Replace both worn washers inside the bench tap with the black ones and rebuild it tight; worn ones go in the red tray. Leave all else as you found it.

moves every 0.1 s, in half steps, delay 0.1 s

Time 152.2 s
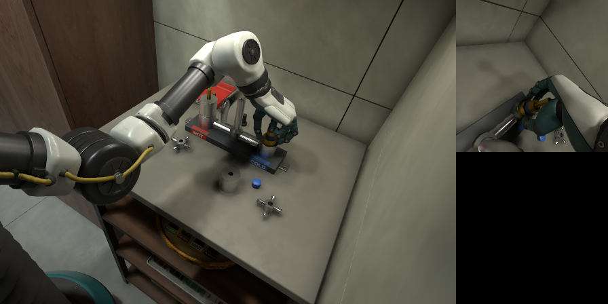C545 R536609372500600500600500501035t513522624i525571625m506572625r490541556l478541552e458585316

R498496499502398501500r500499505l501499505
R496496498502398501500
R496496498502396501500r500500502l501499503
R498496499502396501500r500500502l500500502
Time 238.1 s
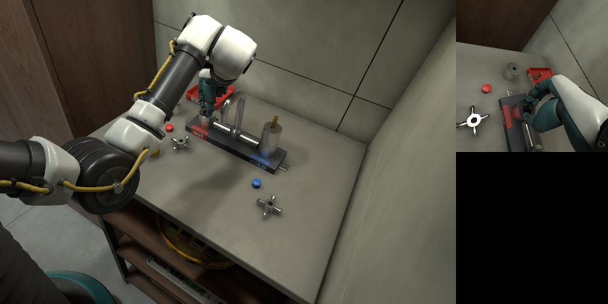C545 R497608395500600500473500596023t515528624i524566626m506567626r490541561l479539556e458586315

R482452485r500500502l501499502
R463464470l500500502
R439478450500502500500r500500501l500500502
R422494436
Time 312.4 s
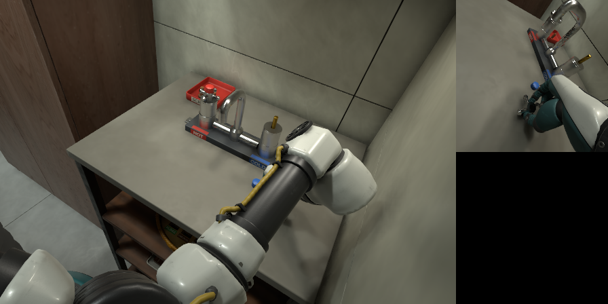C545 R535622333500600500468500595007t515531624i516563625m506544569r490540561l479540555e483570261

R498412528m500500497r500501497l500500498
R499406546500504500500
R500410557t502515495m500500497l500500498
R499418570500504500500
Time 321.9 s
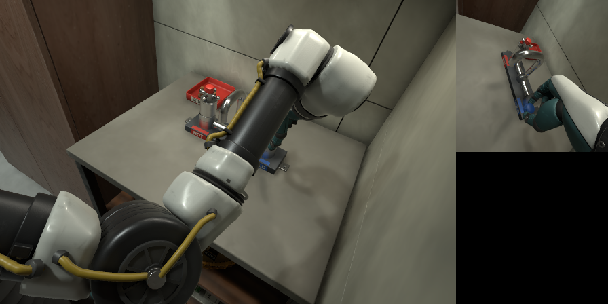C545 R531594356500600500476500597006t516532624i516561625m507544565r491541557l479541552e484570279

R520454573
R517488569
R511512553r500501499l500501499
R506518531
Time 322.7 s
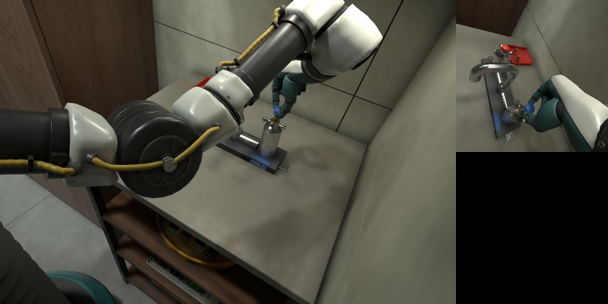C545 R536589372500600500476500597007t516532624i515561625m507545563r490542556l478542551e481561308

hold
hold
R495498498
hold
hold
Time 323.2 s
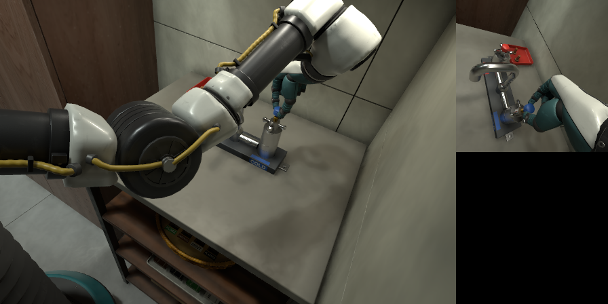C545 R536589373500600500476500597007t516532624i515561625m507545563r490542556l478542551e481562307

hold
hold
R496498500
R494502499500498500500
R494506499
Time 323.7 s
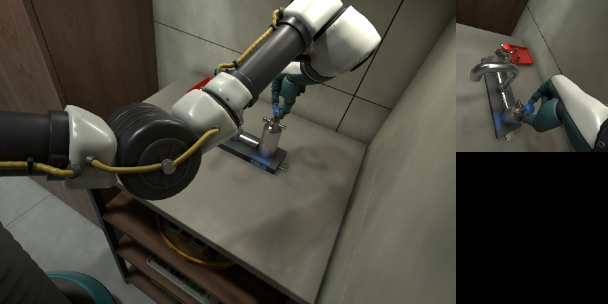C545 R536590373500600500476500597007t516532624i515561625m507545563r490542556l478542551e481562307

R496508498
R496508498
R496508498
R496506498
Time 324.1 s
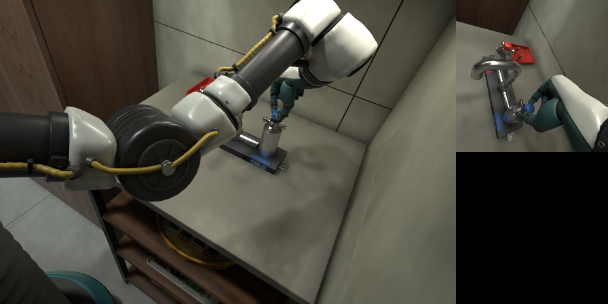C545 R536592373500600500475500597007t516532624i515561625m507545563r490542556l478542551e481563307

R496504498
hold
hold
R496496498500498500500t501513496i502486495r500501500
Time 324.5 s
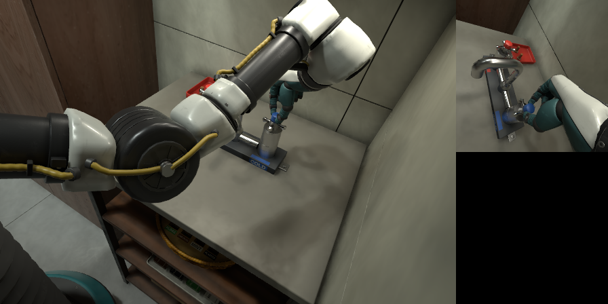C545 R536593373500600500475500597007t516532624i515561625m507545563r490542556l478542551e481563307

R496496498500494500500t501506498i501494498
Rt500499500i500501500r500499500
Rt500497500i500503500r500499500
Rt500496500i500505500
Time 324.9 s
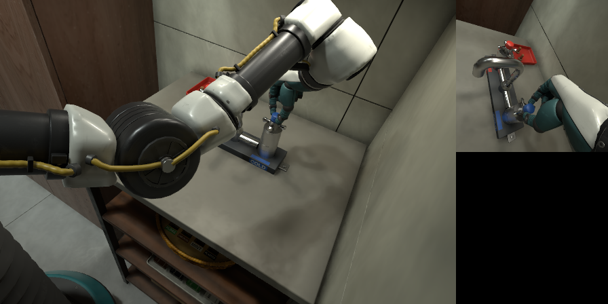C545 R536593373500600500472500596009t515530624i515563625m507545563r490542556l478542551e481562308

Rt500493500i500508500m500498503r500499504l500499503
Rt500495500i500506500m500499503
Rm499500506r500499507l501498506
Rm499500506l500499503
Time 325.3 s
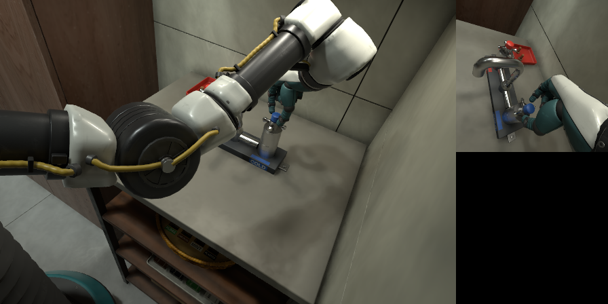C545 R536593373500600500472500596018t515524624i515570625m507544566r490541560l478541553e481562308

R497494497m500500506r500500504
Rm500499504l500500502
R496494498m500500502r500500502
Rm500500502
Rl500500502
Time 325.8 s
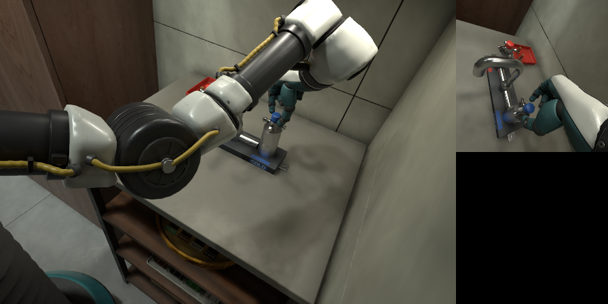C545 R536593372500600500472500596019t515523624i515571625m506543573r490540565l478540558e481562308

hold
R496486498
R496466498l501499501
R495458506
R490466522
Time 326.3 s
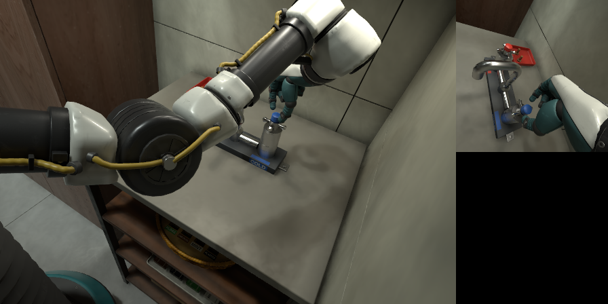C545 R536589373500600500472500596019t515523624i515571625m506543574r490540566l479539560e481561308

R488488532
R490506526
R494516513
R497516503
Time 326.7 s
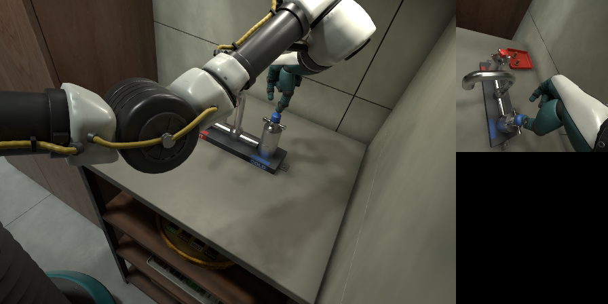C545 R535588378499600500472500596019t515523624i515571625m506543574r490540566l479539560e480558313

R496514498
R495516498
R495522498t499500501
R496528500
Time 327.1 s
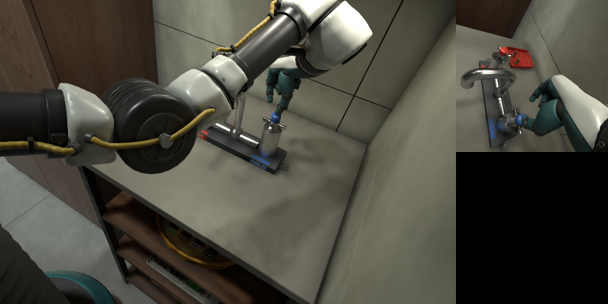C545 R535590378501600500473500596019t515524624i515571625m506543574r490540566l479539560e479558314

R496530500
Rt500499501
R497530501
Rt501498501
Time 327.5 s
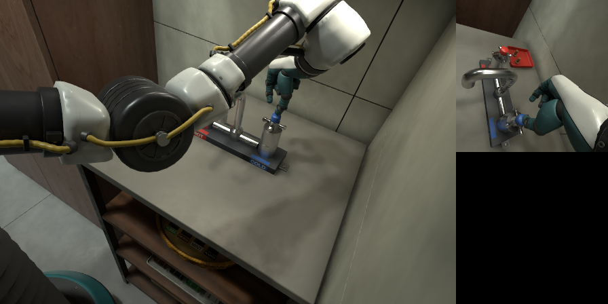C545 R535590378501600499473501596018t514525624i515571625m506543574r490540566l479539560e479558314

hold
R497526501t500490501i499506500
R497506501t501480501i500513500
R496478498t501478501i500512500
R496438494t501477500
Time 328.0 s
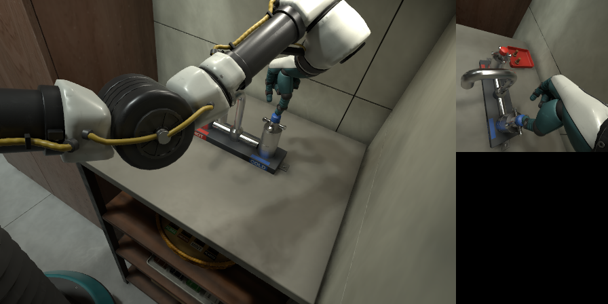C545 R535590378501600499472501596024t515522624i515577625m506544574r490540566l479539560e479557315

R491400487t500495499
R480388476t500504500
R473398463t500507500
R469420453
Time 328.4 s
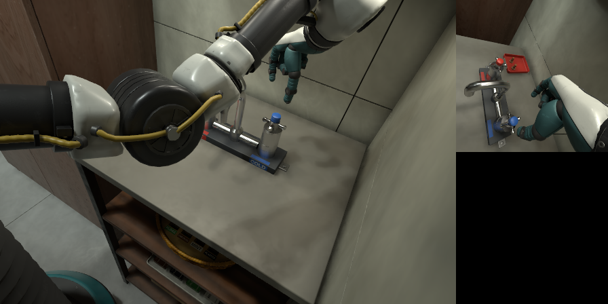C545 R534574376500600500472500596045t515504624i515584625m506544574r490540566l479539560e481554313

R467446448
R472478456
R480504471
R490512489
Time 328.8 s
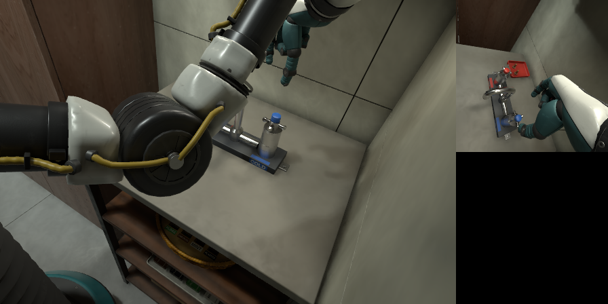C545 R528563367501600500473500596040t516508624i515584625m506544574r490540566l479539560e484557304

R495504498
hold
hold
hold
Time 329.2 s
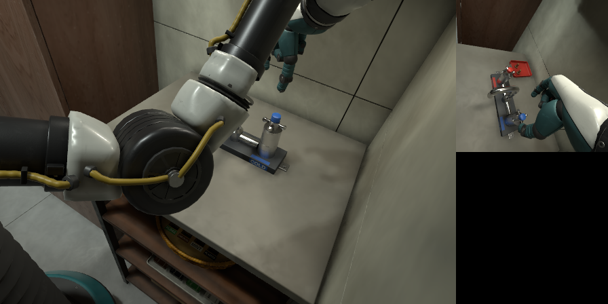C545 R527565365500600500473500596040t516508624i515584625m506544574r490540566l479539560e485559301

hold
hold
hold
hold
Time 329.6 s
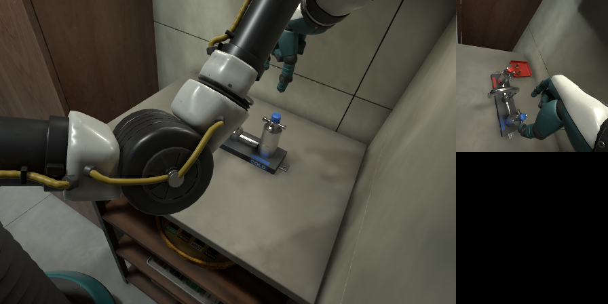C545 R527565365500600500473500596040t516508624i515584625m506544574r490540566l479539560e485559301

hold
hold
hold
hold
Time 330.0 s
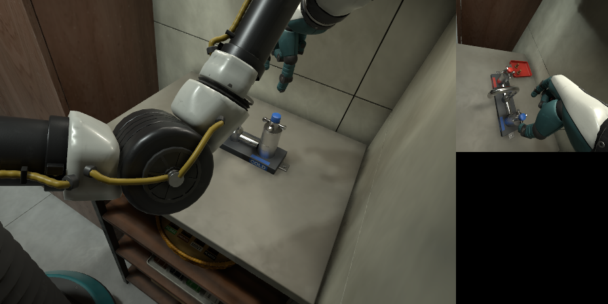C545 R527565365500600500473500596040t516508624i515584625m506544574r490540566l479539560e485559301

done
